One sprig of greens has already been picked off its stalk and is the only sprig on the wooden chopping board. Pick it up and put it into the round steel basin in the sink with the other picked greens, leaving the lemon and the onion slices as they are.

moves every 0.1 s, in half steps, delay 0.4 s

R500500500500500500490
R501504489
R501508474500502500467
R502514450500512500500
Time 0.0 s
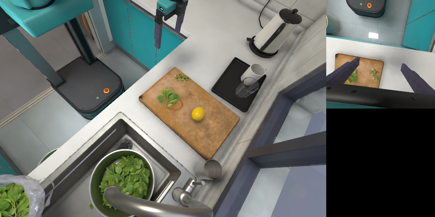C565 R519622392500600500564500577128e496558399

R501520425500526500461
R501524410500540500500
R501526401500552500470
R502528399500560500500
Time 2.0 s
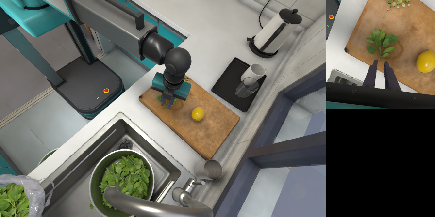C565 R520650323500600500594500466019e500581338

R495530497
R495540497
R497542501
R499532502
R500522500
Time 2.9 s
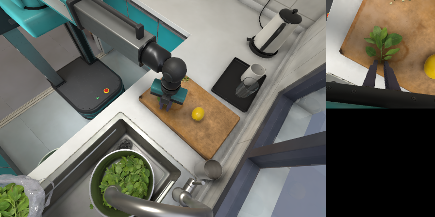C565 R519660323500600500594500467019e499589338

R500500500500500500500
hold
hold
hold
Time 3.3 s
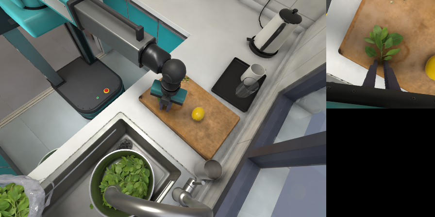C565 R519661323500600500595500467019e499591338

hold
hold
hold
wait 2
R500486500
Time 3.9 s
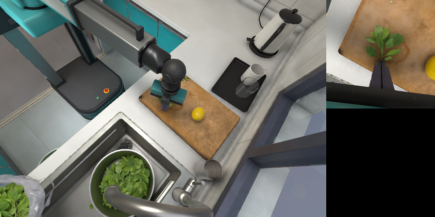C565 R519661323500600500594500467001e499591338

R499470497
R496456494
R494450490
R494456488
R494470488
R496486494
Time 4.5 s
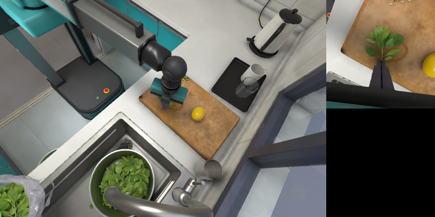C565 R519657323500600500594500467001e499588338

hold
R500500500
hold
R497500496
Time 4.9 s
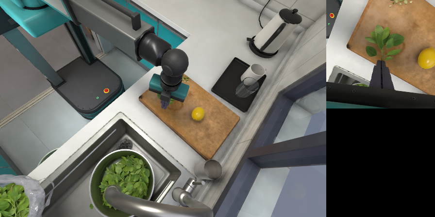C565 R518649320500600500594500467001e498580336

R486498487
R471498473500502500500
R449498453500506500500
R431500436500510500500
R423500425500518500500
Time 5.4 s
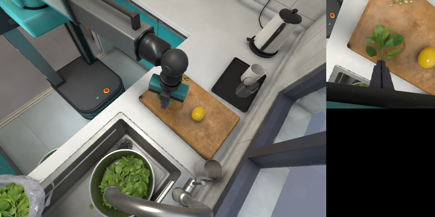C565 R517648320500600500594500467001e498580335

R422504422500528500500
R423506421500532500500
R424510419499532502500
R424512417499534502500
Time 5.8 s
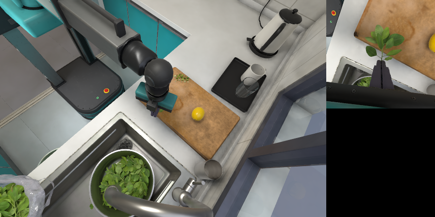C565 R505648309500600500592500462001e489579327

R424516417497534501500
R424518417498534499500
R429522417500534500500
R432530416499534502500
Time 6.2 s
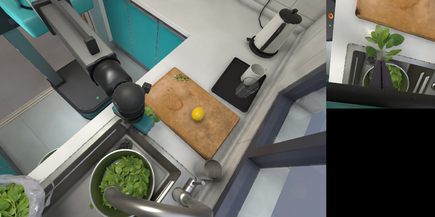C565 R488650291500600501581500441001e474581312

R435540418499534502500
R442552423500532500500
R450566429498532499500
R463582438497526501500
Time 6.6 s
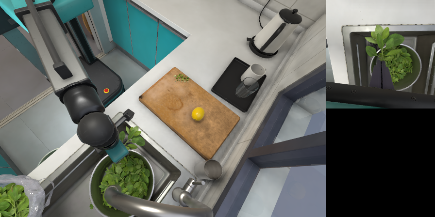C565 R473654273500600501563500422001e460584296

R476594448499520502500
R490602462500512500500
R500604471
R507594481
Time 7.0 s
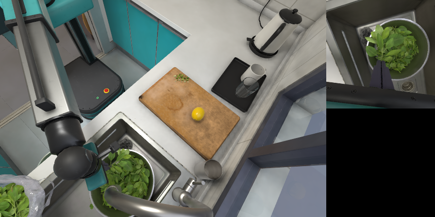C565 R461667257500600500542500409001e450594280

R508578488497500501500
R508554493
R506536496
R504518497
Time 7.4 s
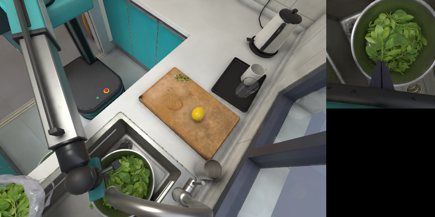C565 R459689249500600501536501407001e448613271

hold
hold
hold
R500500500500500500529
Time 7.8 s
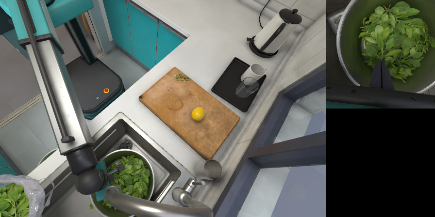C565 R460700247500600500535500406001e450625270

hold
hold
hold
hold
hold
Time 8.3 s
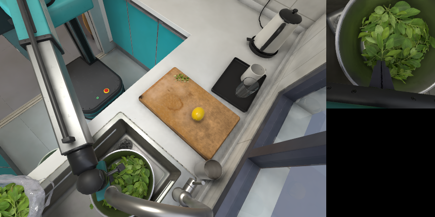C565 R460700247500600500535500407001e450625270

R499488502
R498470504
R496444505
R490418506
R483402512
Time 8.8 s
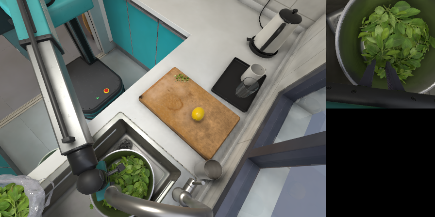C565 R460700247500600500535500406030e450625270

R479396516
R474398521
R470402526
R473420525
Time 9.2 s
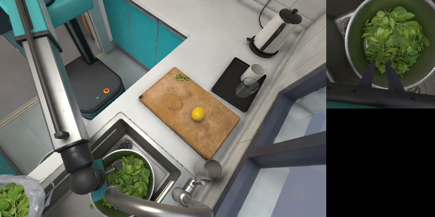C565 R459689248500600500535500407030e448615271

R478444518
R487470509
R496488503
hold
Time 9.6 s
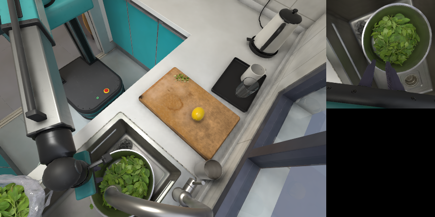C565 R454667253500600499536499407030e443596276

hold
R500500500
hold
hold
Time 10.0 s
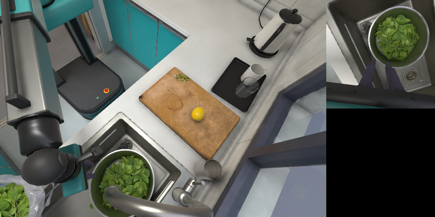C565 R451659256500600499535499406030e440589279

hold
hold
hold
hold
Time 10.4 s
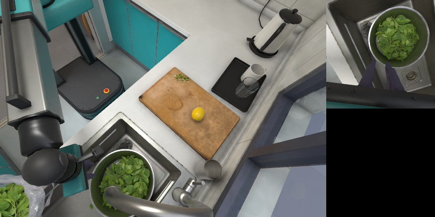C565 R451659256500600500535500407030e440589278

hold
hold
hold
hold
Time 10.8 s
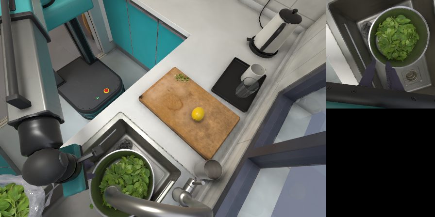C565 R451659256500600500535500407030e440589278

done
